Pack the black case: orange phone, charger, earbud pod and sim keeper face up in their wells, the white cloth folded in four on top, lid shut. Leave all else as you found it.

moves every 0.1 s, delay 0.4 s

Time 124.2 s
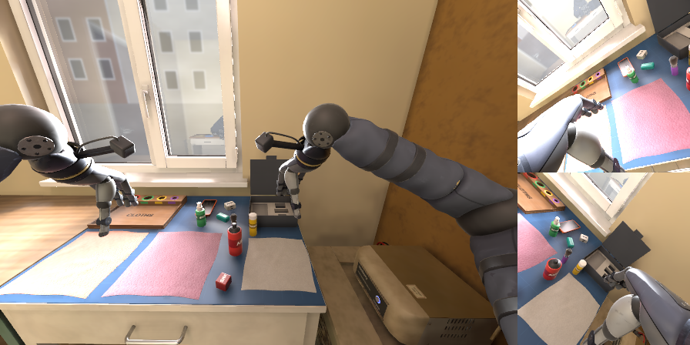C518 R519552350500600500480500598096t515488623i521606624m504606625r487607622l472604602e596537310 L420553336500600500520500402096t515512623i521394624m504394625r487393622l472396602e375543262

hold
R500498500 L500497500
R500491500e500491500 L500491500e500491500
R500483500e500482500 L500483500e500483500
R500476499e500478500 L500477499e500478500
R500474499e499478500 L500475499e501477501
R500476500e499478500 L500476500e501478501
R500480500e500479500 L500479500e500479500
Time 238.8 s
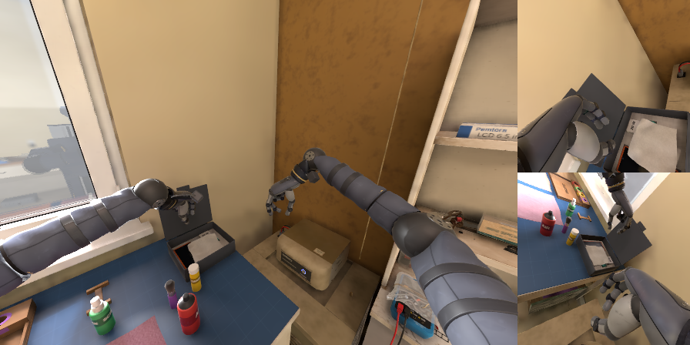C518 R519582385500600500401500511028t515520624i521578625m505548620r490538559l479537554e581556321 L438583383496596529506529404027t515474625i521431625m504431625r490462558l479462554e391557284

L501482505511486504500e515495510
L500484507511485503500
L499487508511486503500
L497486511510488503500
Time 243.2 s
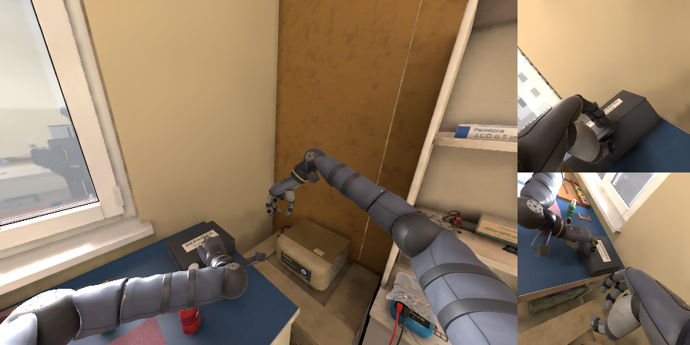C518 R519582385500600501401500511028t515520624i521578625m505548620r490538559l479537554e581556321 L460615371467579551544561434029t515474625i521430625m504429625r490462558l479462554e414578296

L506494495t500501500i499498500m500499499l500500501
L511486492t500503500i499496500m500498498r500499501l499500501e503491503
L514478489t500506500i500493500m500494499r499500514l500502511e507488505
L513468490t500514500i500487500m500487500r499489543l500493538e506483505
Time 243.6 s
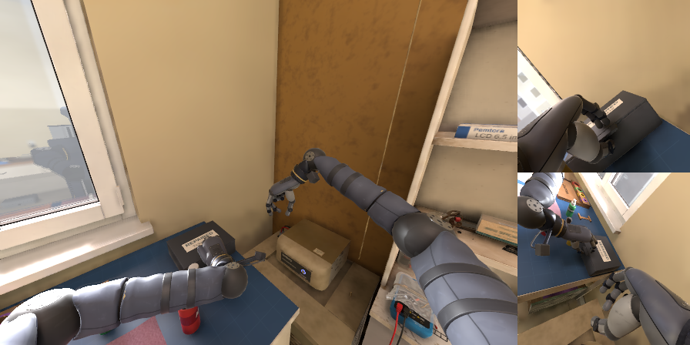C518 R519582385500600501401500511028t515520624i521578625m505548620r490538559l479537554e581556321 L460615371467580551544561434027t515474625i522433626m504430627r490462558l479462554e414578296

L510458493t500520500i500481500m500481500r498472553l499477550
L508454494t500520500i500481500m500482500r498457543l495455540
L509455494r499464521l495455516
L508461495r500475506l498472501e505477503
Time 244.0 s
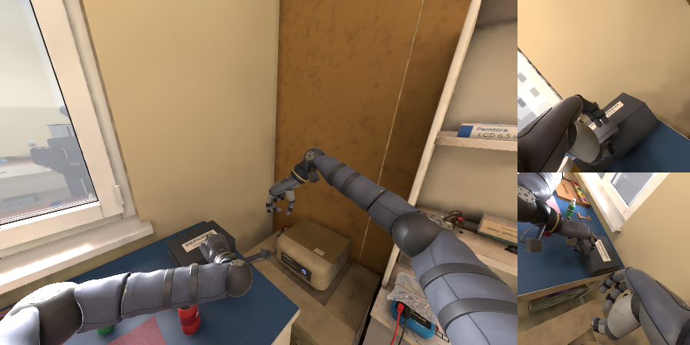C518 R519582385500600500401500511028t515520624i521578625m505548620r490538559l479537554e581556321 L464609367468581550544559432034t515477625i521428626m504427626r490462562l478464558e416575297

L506470496r500485501l498484497e504481502
L503484498r500489500l499490497
L501495500
Lr500497500l500497499
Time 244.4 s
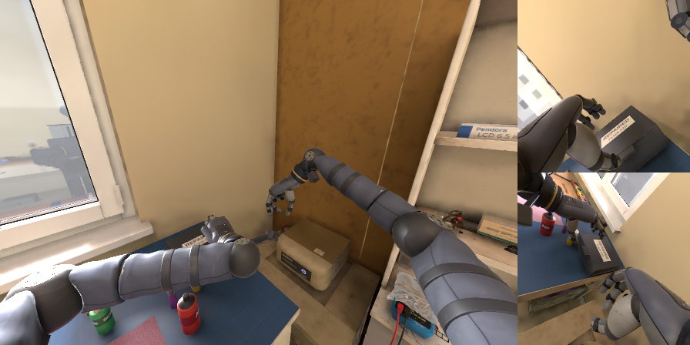C518 R519582385500600500401500511028t515520624i521578625m505548620r490538559l479537554e581556321 L469588364468581549544559432079t515499625i521406626m504406626r488420621l474418611e418564299

L500500500r500498500
hold
hold
hold
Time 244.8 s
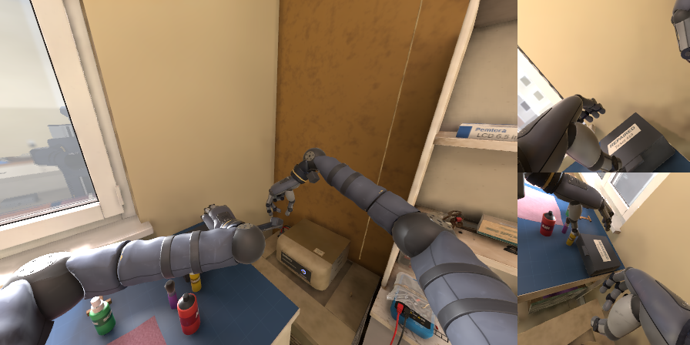C518 R519582385500600500401500511028t515520624i521578625m505548620r490538559l479537554e581556321 L470583363468581549544559432080t514501625i521405626m504405626r488407621l473406607e419562299

hold
hold
hold
hold
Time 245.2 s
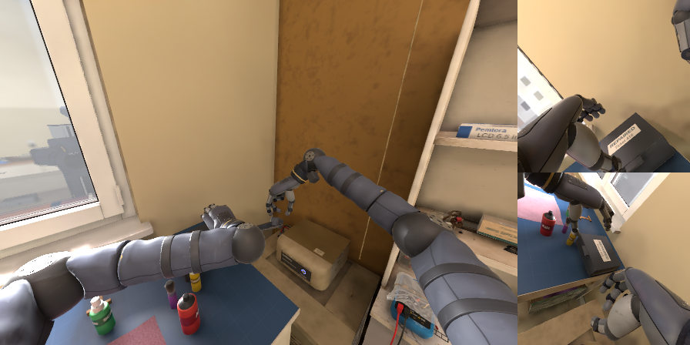C518 R519582385500600500401500511028t515520624i521578625m505548620r490538559l479537554e581556321 L470583363468581549544559432080t514501625i521405626m504405626r488405621l473405607e419562299

hold
hold
hold
hold
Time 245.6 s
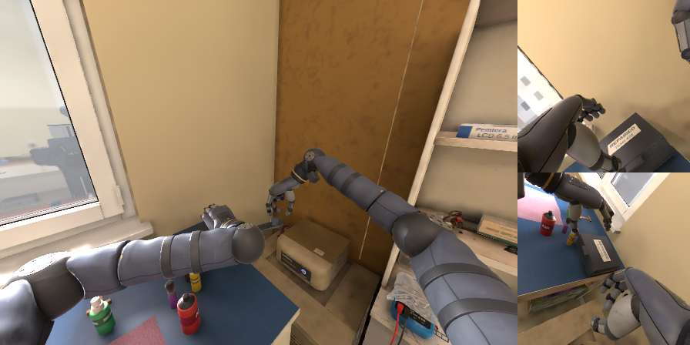C518 R519582385500600500401500511028t515520624i521578625m505548620r490538559l479537554e581556321 L470583363468581549544559432080t514501625i521405626m504405626r488405621l473405607e419562299

done
